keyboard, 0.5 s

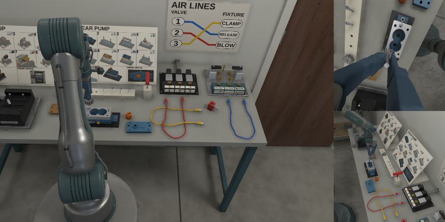R -298 928 929, -1 100 0, 3 0 -100, 11. Camera 1928, 4 73 68, 100 -6 0

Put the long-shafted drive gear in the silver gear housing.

> d17 f26 s16 x11
